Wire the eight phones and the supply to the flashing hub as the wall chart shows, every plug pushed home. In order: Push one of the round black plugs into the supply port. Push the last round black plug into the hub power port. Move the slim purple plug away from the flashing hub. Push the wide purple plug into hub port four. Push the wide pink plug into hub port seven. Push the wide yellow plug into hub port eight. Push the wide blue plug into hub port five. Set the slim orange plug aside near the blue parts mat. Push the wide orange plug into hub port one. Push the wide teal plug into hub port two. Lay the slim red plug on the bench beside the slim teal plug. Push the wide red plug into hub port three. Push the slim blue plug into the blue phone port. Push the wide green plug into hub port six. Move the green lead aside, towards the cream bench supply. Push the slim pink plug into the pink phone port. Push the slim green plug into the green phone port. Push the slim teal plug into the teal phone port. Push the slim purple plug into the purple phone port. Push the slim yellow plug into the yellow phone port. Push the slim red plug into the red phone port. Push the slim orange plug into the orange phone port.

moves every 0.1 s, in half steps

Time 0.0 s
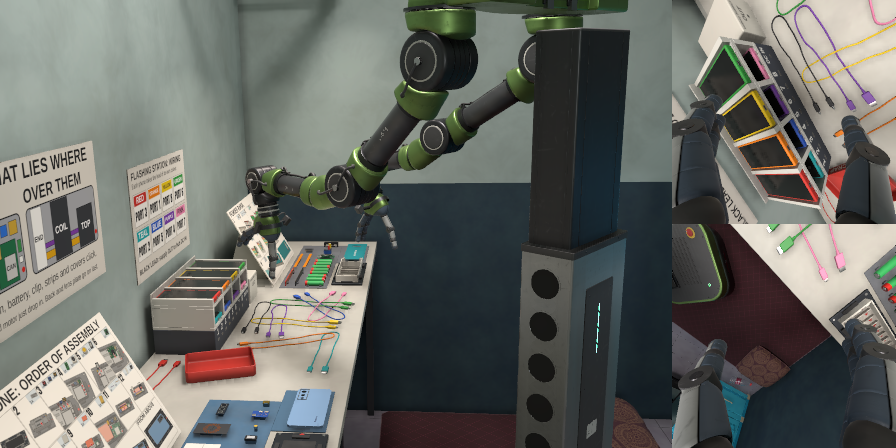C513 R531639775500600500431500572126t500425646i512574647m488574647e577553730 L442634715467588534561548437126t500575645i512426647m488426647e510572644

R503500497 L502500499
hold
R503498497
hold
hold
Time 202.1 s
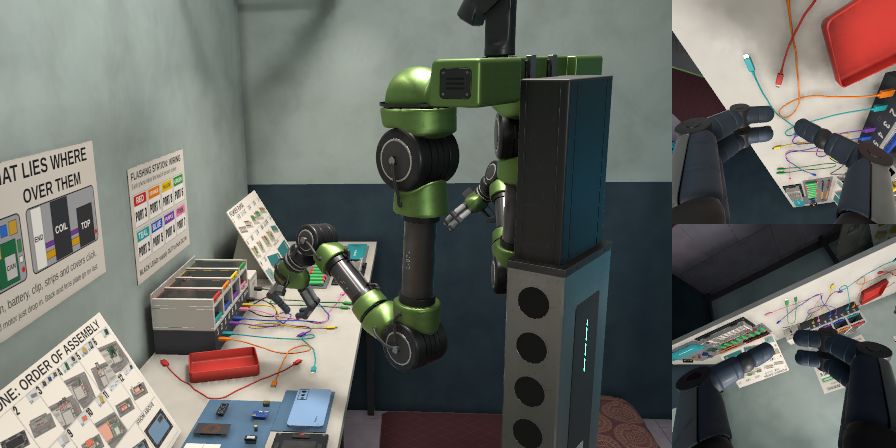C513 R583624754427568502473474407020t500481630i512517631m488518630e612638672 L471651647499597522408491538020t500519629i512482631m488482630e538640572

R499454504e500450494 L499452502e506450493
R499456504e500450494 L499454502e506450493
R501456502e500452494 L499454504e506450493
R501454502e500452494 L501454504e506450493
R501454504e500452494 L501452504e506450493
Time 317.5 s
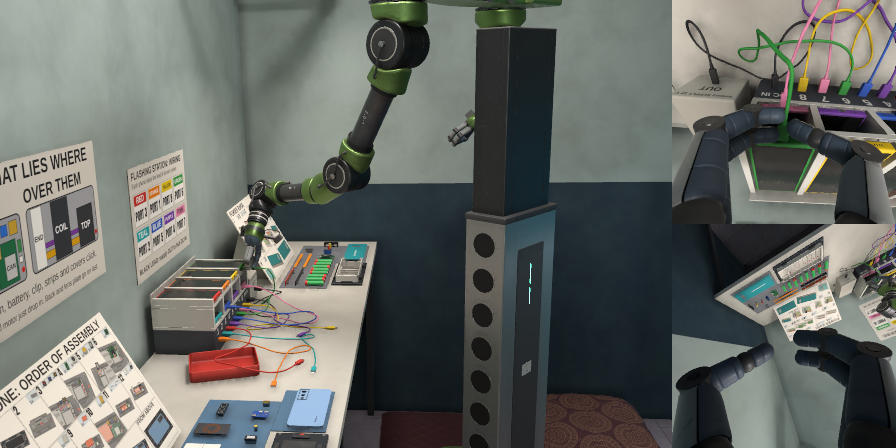C513 R603573856427568509464474411020t500481630i512517631m488518630e622584769 L431652745479598502489500401004t500511627i512493630m488489629e506575707

L480500502
hold
L485500500
L494500500
L496500499
L496502499
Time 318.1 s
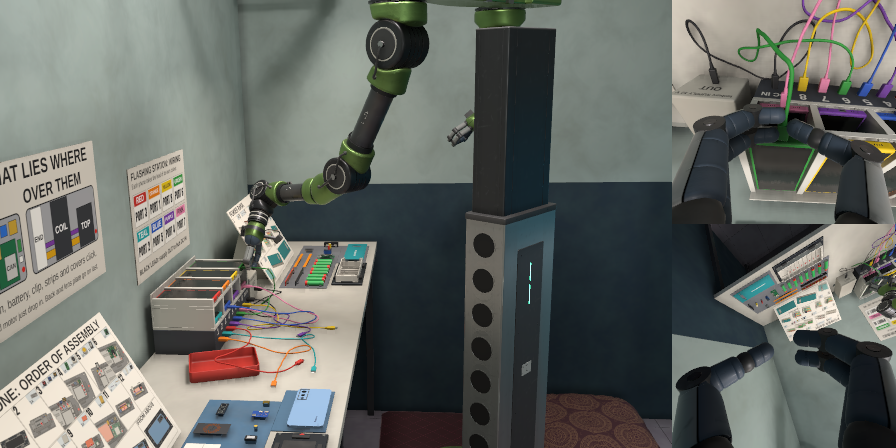C513 R602573856427568509464474411020t500481630i512517631m488518630e622584769 L431652745479598503489500401004t500511627i512493630m488489630e507575706

hold
hold
L490500499
L485500500
L481500501
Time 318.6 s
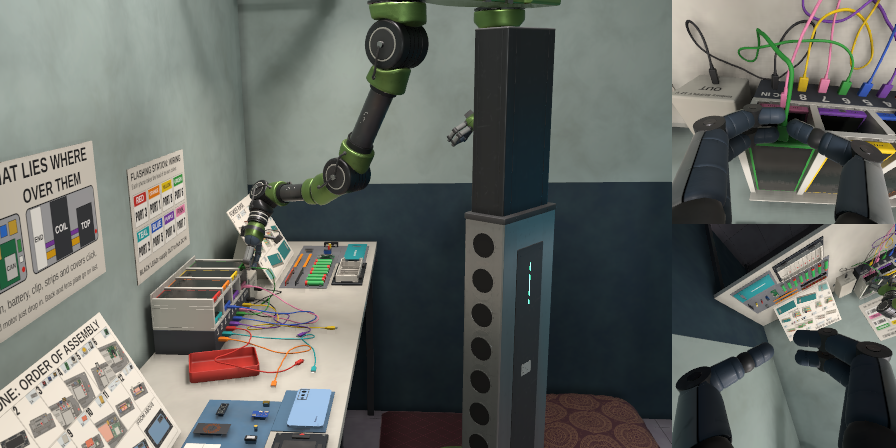C513 R603573856427568509464474411020t500481630i512517631m488518630e622584769 L431652745479598502489500401004t500511627i512493630m488489630e507575706

L477500501
L476500503
hold
hold
L483502501
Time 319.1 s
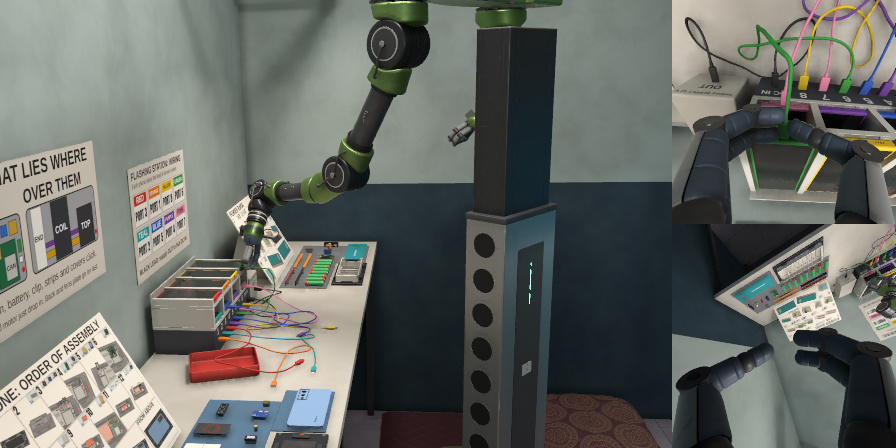C513 R603573856427568509464474411020t500481630i512517631m488518630e622584769 L430652746479598502489500401004t500511627i512493630m488489629e506575707

L492502500
L501502498500498500500
L502502499
hold
hold
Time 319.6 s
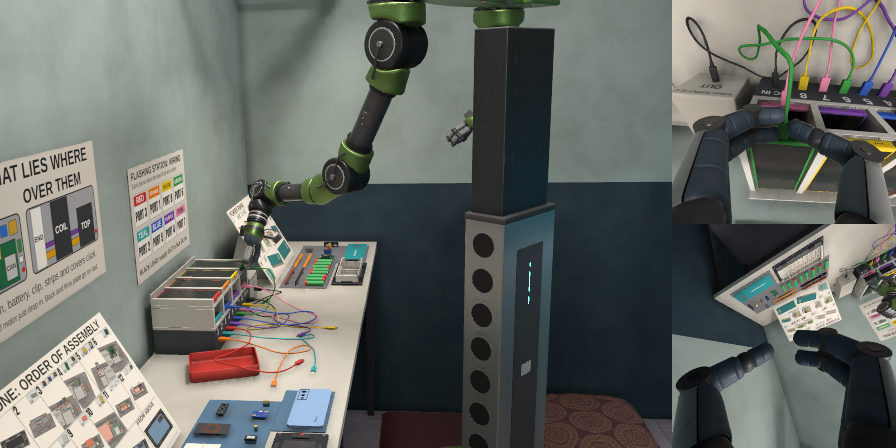C513 R602573856427568509464474411020t500481630i512517631m488518630e622584769 L430652746479598502489500401004t500511627i512493630m488489630e507575706

hold
hold
Lt500490494i500507495m500508496
Lt500500499i500497499m500500499
Lt500506502i500491500m500495501
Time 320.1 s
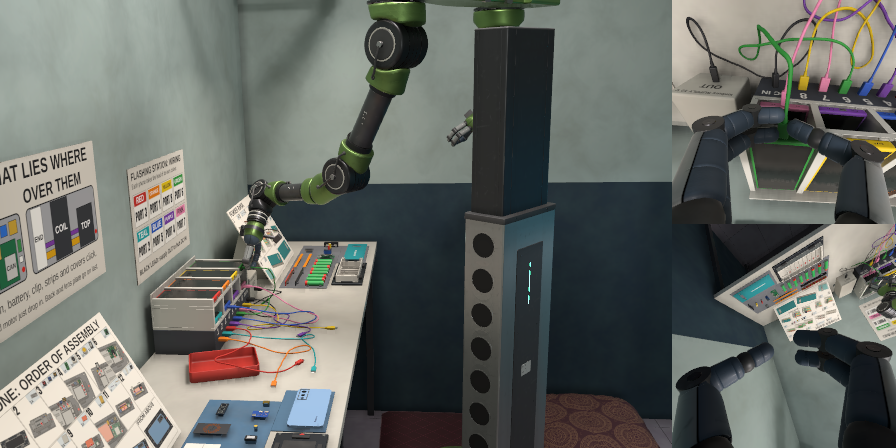C513 R602573856427568509464474411020t500481630i512517631m488518630e622584769 L430652746479598502489500401005t500512627i512492630m488488630e507575706

Lt500507502i500490500m500494501
Lt500507503m500493502
Lt500504501
Lt500501500i500499500m500495501
L501500498m500496501
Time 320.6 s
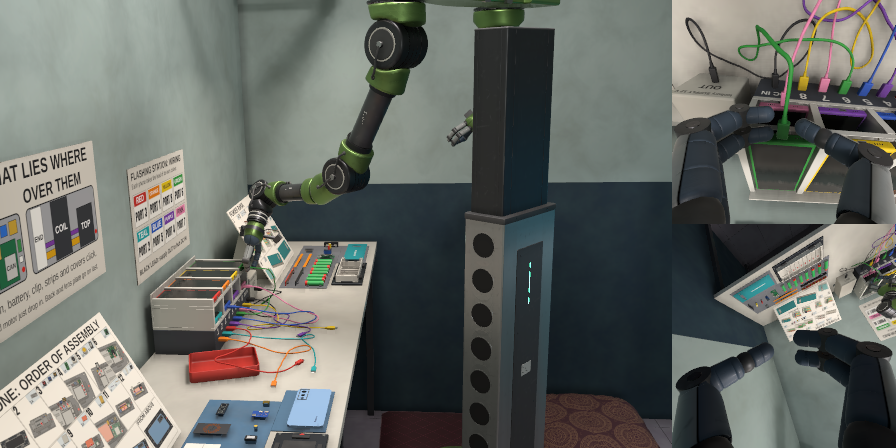C513 R602573856427568509464474411020t500481630i512517631m488518630e622584769 L430652746479598502489500401021t500520630i512482630m488482631e507575706

L505488497
L511474497m500499500
L515460498
L516450494502502499500m500502499
L509430476512512493500
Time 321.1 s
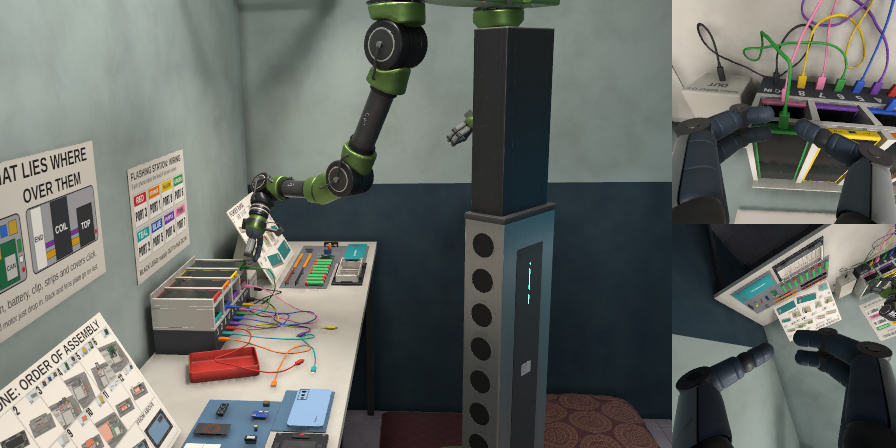C513 R602573856427568509464474411020t500481630i512517631m488518630e622584769 L433645745479598503489500401021t500519629i512482630m488480631e510577704

L499408454526524489500
L497390432534536489500m500501500
L498382424540544493500
L501380419540550499500
L504380418540552506500
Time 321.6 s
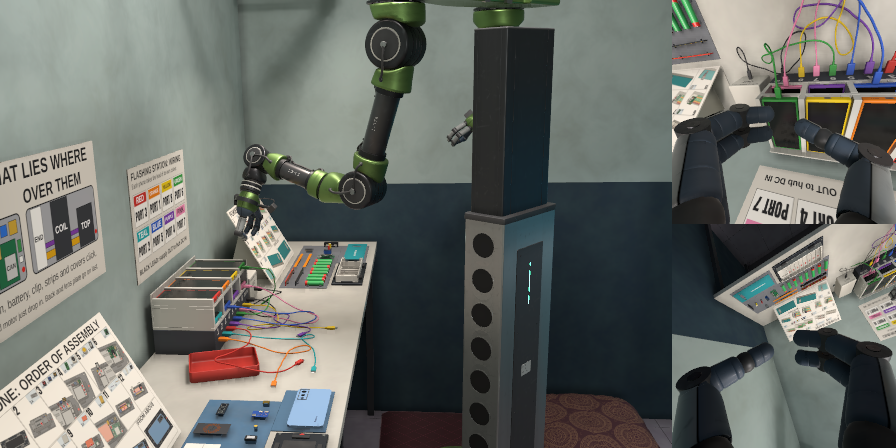C513 R602573856427568509464474411020t500481630i512517631m488518630e622584769 L433624735489595528467523408021t500519629i512482630m488482631e518583690

L506380416538552513500
L510380417538550520500
L513382416537550524500
L515382417535548529500
L517384415531548534500
